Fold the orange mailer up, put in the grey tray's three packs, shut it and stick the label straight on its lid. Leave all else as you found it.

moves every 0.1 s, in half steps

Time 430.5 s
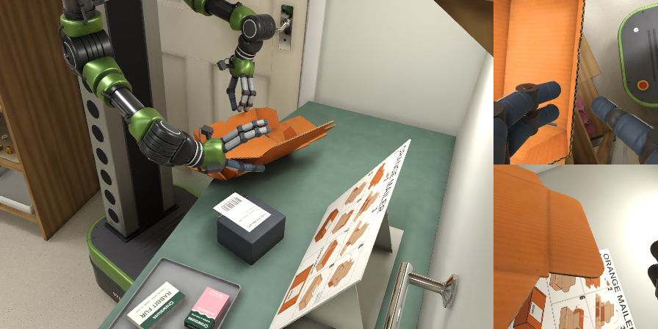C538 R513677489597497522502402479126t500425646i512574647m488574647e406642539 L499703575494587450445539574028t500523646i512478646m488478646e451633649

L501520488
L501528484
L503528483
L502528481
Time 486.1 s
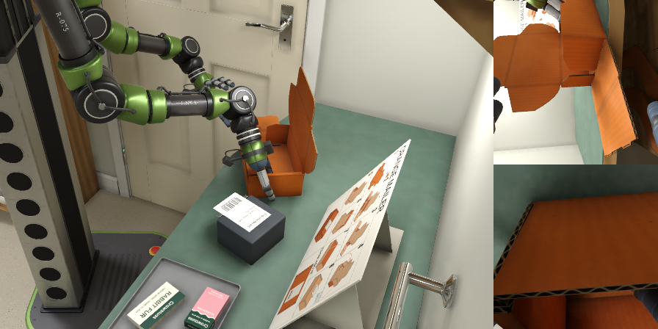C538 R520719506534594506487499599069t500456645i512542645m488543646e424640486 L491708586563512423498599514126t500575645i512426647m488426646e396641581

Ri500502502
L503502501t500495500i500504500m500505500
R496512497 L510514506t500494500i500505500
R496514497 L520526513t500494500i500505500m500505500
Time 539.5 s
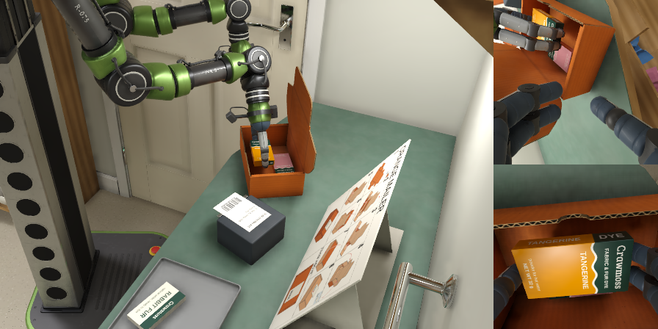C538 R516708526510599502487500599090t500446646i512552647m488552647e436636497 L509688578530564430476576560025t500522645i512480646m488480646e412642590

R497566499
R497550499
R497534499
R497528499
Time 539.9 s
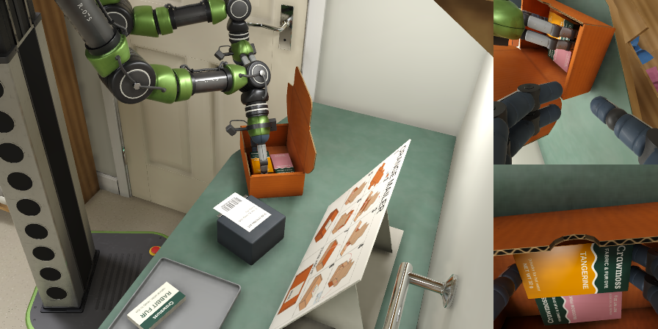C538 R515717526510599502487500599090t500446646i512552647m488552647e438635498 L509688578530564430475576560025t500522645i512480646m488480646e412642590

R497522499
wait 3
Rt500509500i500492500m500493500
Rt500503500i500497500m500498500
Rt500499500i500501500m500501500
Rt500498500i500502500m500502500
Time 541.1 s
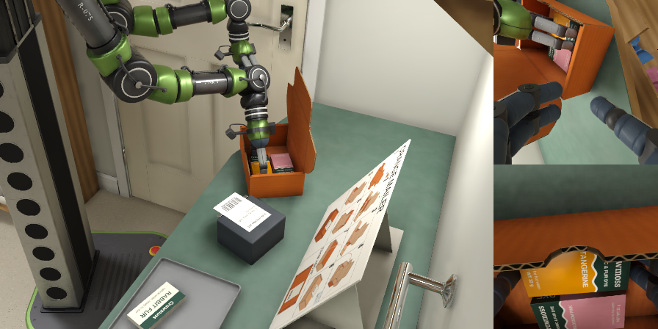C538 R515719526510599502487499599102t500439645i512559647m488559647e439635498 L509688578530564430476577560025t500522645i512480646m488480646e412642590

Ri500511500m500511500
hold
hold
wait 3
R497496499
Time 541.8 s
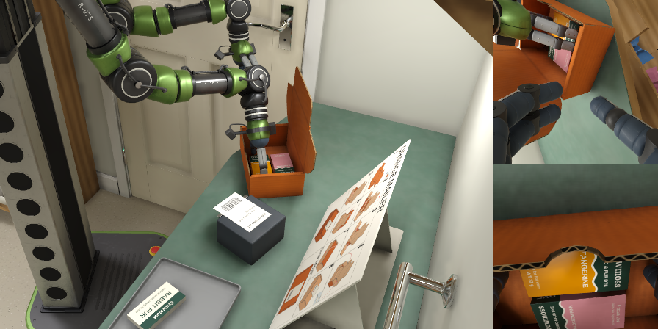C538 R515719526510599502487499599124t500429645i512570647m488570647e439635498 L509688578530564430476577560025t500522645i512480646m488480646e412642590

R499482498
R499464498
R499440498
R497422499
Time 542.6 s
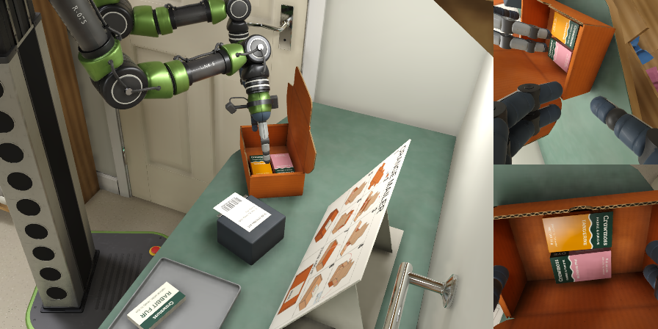C538 R516696523511599502488499599124t500429645i512570647m488570647e434637495 L509688578530564429476577559025t500522645i512480646m488480646e412642590

R495458391501512502500
R487468379501518502500
R475478378498522501500
R466484378498524501500
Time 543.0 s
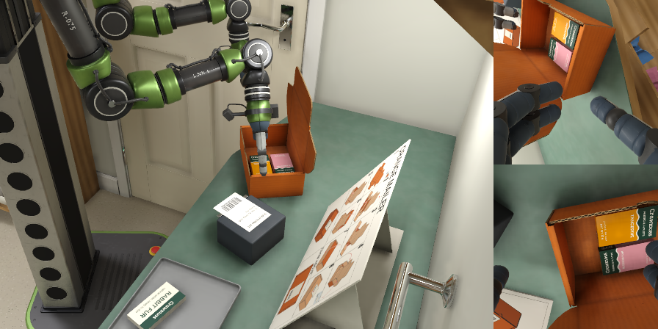C538 R514691502510599502499499600124t500429645i512570647m488570647e429639488 L509688578530564429476577560025t500522645i512480646m488480646e412642590

R458490380498526501500
R452492381498526501500
R449494383498526501500
R447496384498524501500
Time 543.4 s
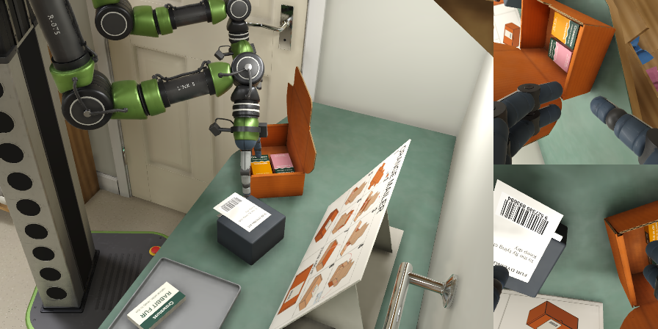C538 R506690482510600500514499599124t500429645i512570647m488570647e420641482 L509688578530564429476577560025t500522645i512480646m488480646e412642590

R445498384499524503500
R444500387499524503500
R440502389500524500500
R439506390498524501500
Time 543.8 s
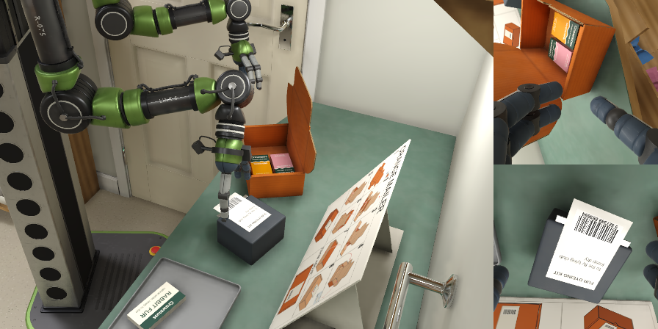C538 R496690462509600500528498596124t500429645i512570647m488570647e412642479 L509688578530564430476577560025t500522645i512480646m488480646e412642590

R434510390498524501500
R433512392498524501500
R430516394498524501500
R429520397498526501500
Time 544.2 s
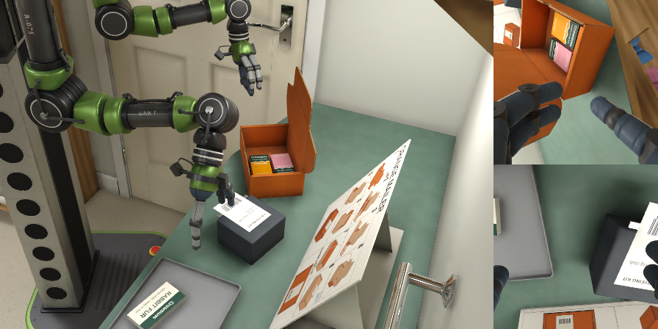C538 R485692443508600498542498591124t500429645i512570647m488570647e405642480 L509688578530564430476577560025t500522645i512480646m488480646e412642590

R426524400498526501500
R424528401498524501500
R422530405499524503500
R422530405499524503500
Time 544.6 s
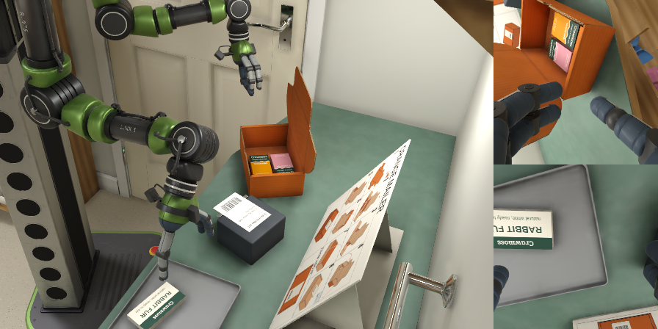C538 R472697425507600498555498584124t500429645i512570647m488570647e402642482 L509688578530564430476576560025t500522645i512480646m488480646e412642590

R422532405498520501500
R424530410498514501500
R447522437
hold
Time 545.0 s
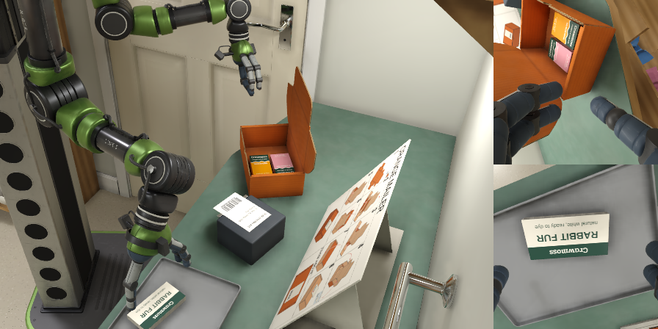C538 R461702412506600497561498579124t500429645i512570647m488570647e403642484 L509688577530564430476576560025t500522645i512480646m488480646e412642590

hold
hold
hold
R498500501
hold
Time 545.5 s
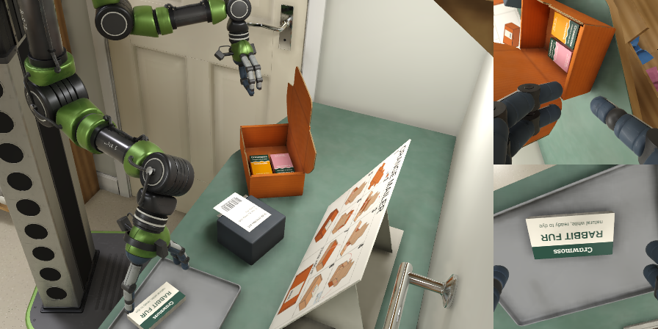C538 R461702411506600497561499579124t500429645i512570647m488570647e403642484 L509688578530564430476576560025t500522645i512480646m488480646e412642590

hold
R498500501
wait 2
R496526502500502500500
R494552501500504500500
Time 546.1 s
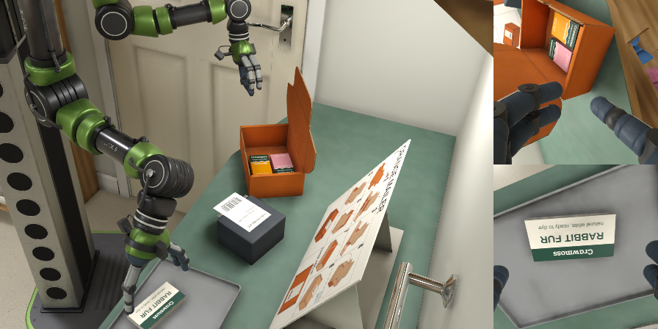C538 R461705411506600497562499579124t500429645i512570647m488570647e403642484 L509688578530564430476576560025t500522645i512480646m488480646e412642590

R494564501
R496558500
R497546499
R498538501
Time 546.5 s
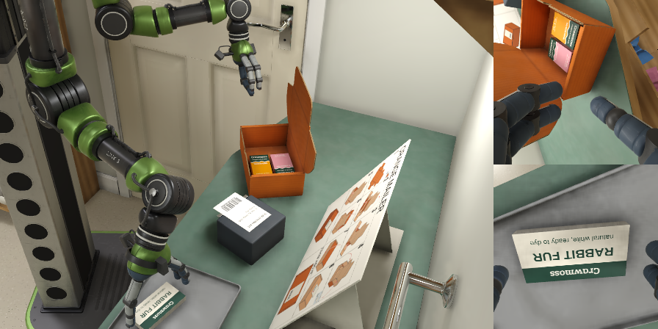C538 R460715411506600497563499578124t500429645i512570647m488570647e404642483 L509688578530564430475576560025t500522645i512480646m488480646e412642590

R496534502
R496530502
R496520502
hold
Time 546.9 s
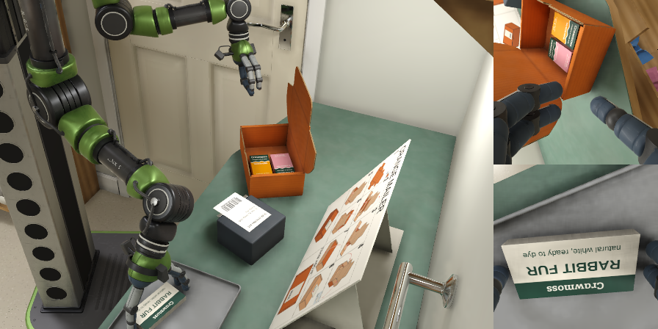C538 R460720411506600497563499578124t500429645i512570647m488570647e405642482 L509688578530564430476576560025t500522645i512480646m488480646e412642590

R500502500
hold
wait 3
Rt500506500i500495500m500495500
hold
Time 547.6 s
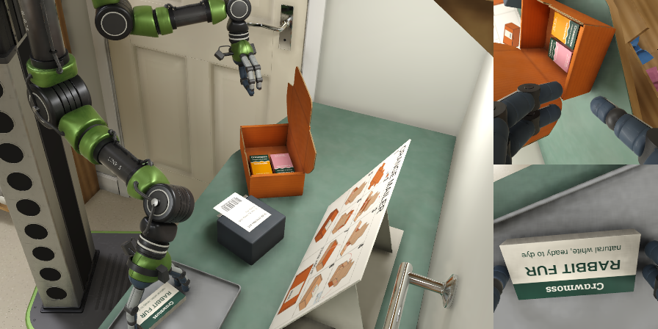C538 R460720411506600496563499578122t500430645i512569647m488569647e405642482 L509688578530564430476576560025t500522645i512480646m488480646e412642590

Ri500495500
Rt500505500i500495500m500496500
Rt500505500i500495500m500496500
Rt500505500i500495500m500496500
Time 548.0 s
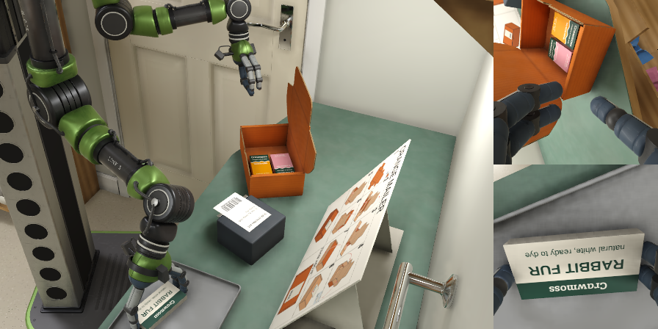C538 R460720411506600497563499578108t500437645i512562646m488562647e405642482 L509688578530564430476576560025t500522645i512480646m488480646e412642590

Rt500501500i500499500m500500499
Rt500505501i500497501m500498500
Rt500510502i500493502m500494502
Rt500513502i500490502m500491502
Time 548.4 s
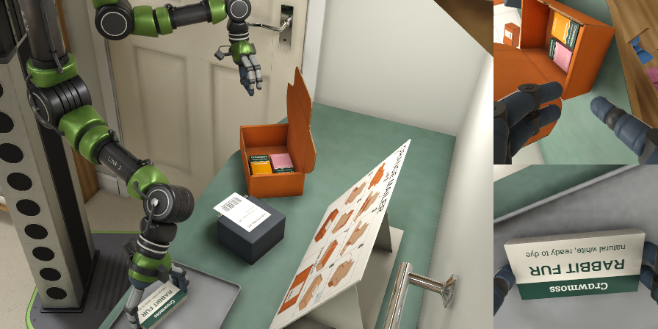C538 R460720411506600497563499578106t500439646i512562647m488562647e405642482 L509688578530564430476576560025t500522645i512480646m488480646e412642590

Ri500489502m500490502
Rt500512501i500488501m500489501
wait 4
R497494499
R497484499
R498468501
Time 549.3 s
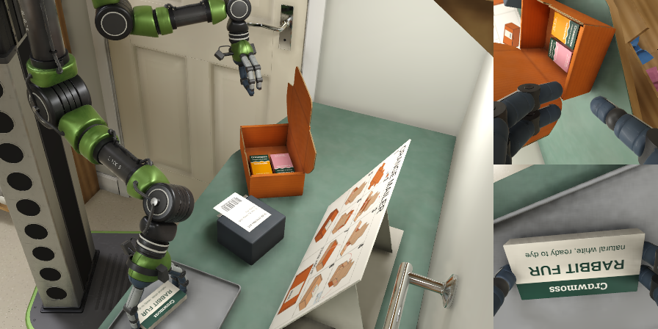C538 R460719411506600497563499578105t500439645i512561646m488561647e405642482 L509688578530564430476576560025t500522645i512480646m488480646e412642590

R498450501
R508436512
R521424530
R541420551500498500500
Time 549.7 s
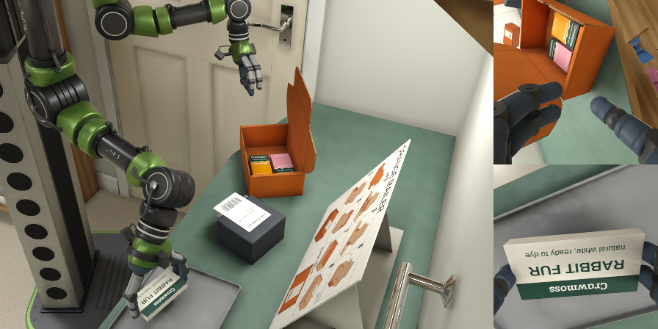C538 R461709413506600496563499578105t500439645i512561646m488561647e403642484 L509688578530564430476576560025t500522645i512480646m488480646e412642590

R555422566500490500500
R565430577500484500500
R569442586502478499500
R574454591502476499500
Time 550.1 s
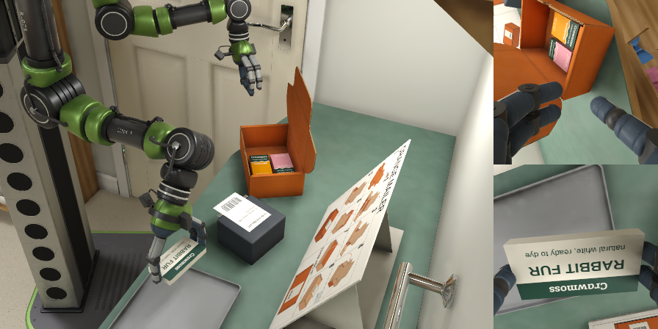C538 R472696426506600496557500583105t500439645i512561646m488561647e402642483 L509688578530564430475576560025t500522645i512480646m488480646e412642590

R578464593502476499500
R578472595502476499500
R579478597502476499500
R580484599502474499500
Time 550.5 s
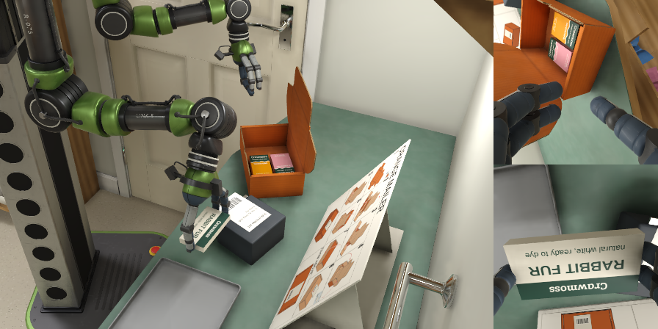C538 R485691442506600497544500590105t500439645i512561646m488561647e406642480 L509688578530564430476576560025t500522645i512480646m488480646e412642590

R582486598502474499500
R580488599502474499500
R580488599502474499500
R579490601502474499500
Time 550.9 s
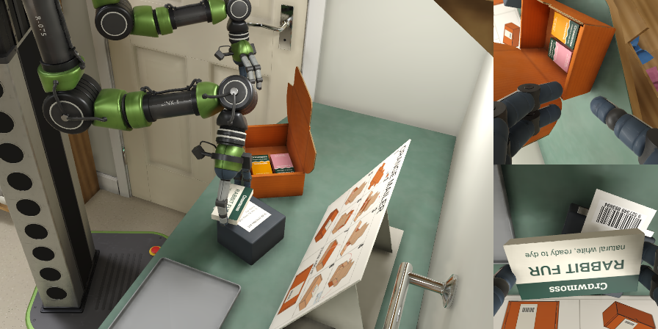C538 R499689459507600498530500595105t500439645i512561646m488561647e415642479 L509688578530564430475576560025t500522645i512480646m488480646e412642590

R577490602502476499500
R574492604502476499500
R569492604502476499500
R562494608502474499500
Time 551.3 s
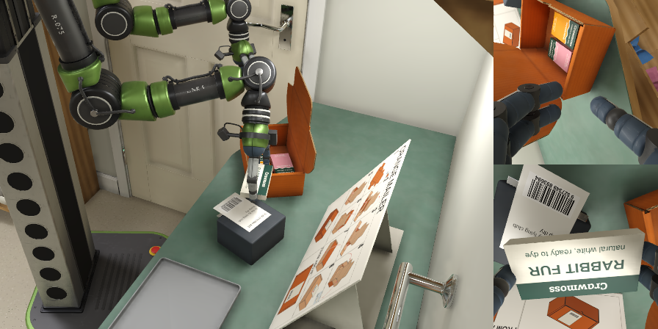C538 R513688477507600499515500599105t500439645i512561646m488561647e426640482 L509688578530564430475576560025t500522645i512480646m488480646e412642590

R552498613502474499500
R538502617502474499500
R523508623502476499500
R510514624502476499500
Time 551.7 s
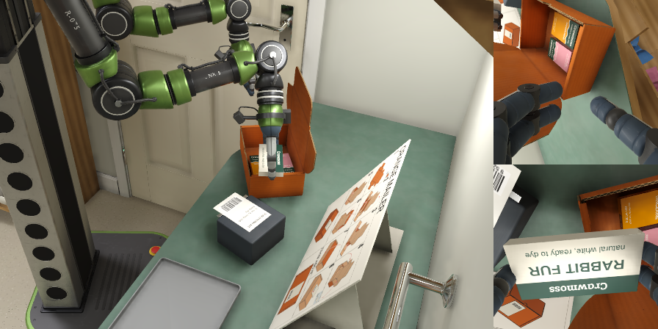C538 R520688498507600500500500600105t500439645i512561646m488561647e434638488 L509688578530564430475576560025t500522645i512480646m488480646e412642590

R501520624500476500500
R501524624500480500500
R500526623502488499500
R501522600
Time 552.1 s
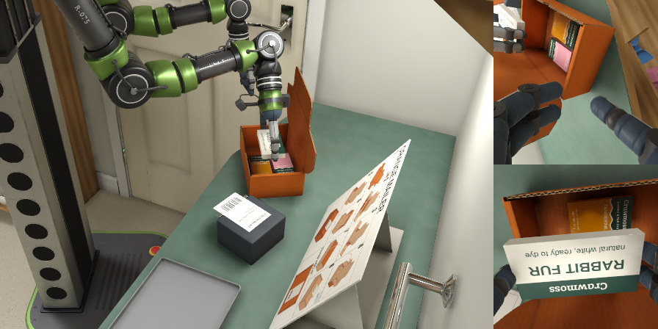C538 R521692520507600501488500599105t500439645i512561646m488561647e439636496 L509688578530564430476576560025t500522645i512480646m488480646e412642590

R501512560
R498504523
hold
hold
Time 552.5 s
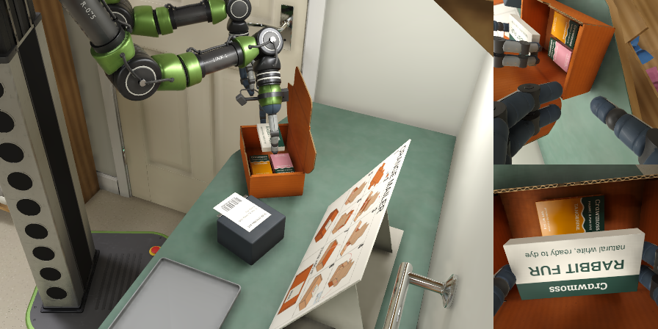C538 R521694528507600501487499599105t500439645i512561646m488561647e441634499 L509688578530564429476577560025t500522645i512480646m488480646e412642590

hold
hold
R499498498
R501498497
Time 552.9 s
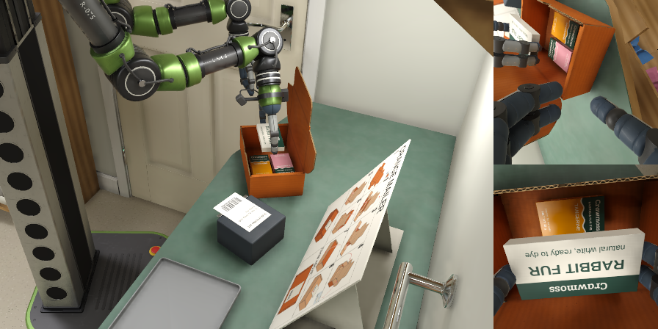C538 R521694527507600502487499599105t500439645i512561646m488561647e441634499 L509688578530564430475577560025t500522645i512480646m488480646e412642590

hold
hold
hold
R513522500
R528548502
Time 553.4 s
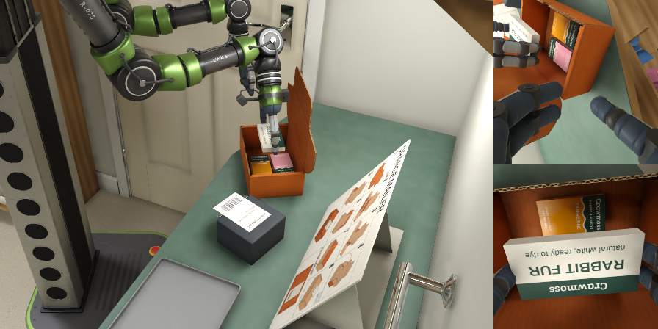C538 R522695527507600502487499599105t500439645i512561646m488561647e442634499 L509688578530564430476577560025t500522645i512480646m488480646e412642590

R528572502
R519578502
R507570501
R500556500
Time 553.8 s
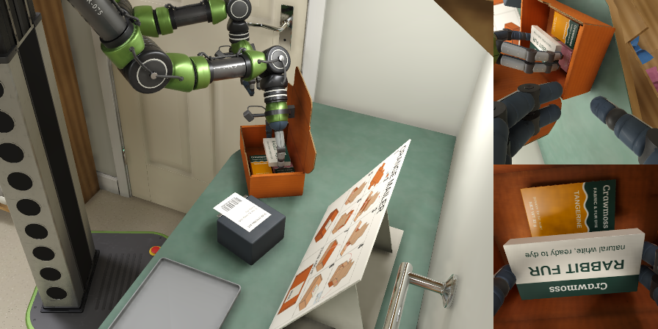C538 R526706528507600502487499599105t500439645i512561646m488561647e447631502 L509688578530564430475576560025t500522645i512480646m488480646e412642590

R497540499
R496532497
R496520497
hold
